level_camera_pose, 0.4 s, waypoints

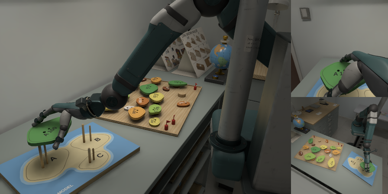R -281 409 635, -56 72 -41, -71 -17 68, 96, tips 16 -12 122, 21 106 123, 4 115 122. Base. Camera 541, 1 40 91, 100 -3 0
R430602409444572459429483568096t500500500i500500500m500500500 B500500500

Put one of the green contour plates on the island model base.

R427602406443570458429483568093t498503501i500498500m502489502
